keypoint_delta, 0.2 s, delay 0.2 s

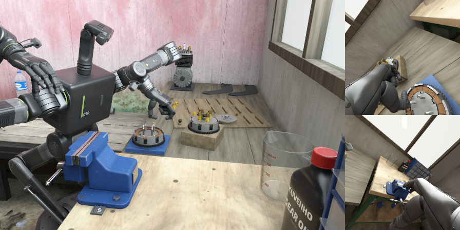R -368 238 820, 30 94 -17, 82 -34 -46, 96, tips 15 -12 123, 21 106 124, 4 106 125, -13 107 122, -28 104 102. L -36 423 1089, 3 100 7, -99 2 14, 18, tips 17 -24 107, 17 -70 108, 6 -43 74, -10 -40 66, -22 -40 59. Base. Camera 541, 1 34 94, 100 -2 0

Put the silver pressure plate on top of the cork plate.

R500500500 L500500500455501506544499494t500532517i498468517m500500500r500500500l501501500
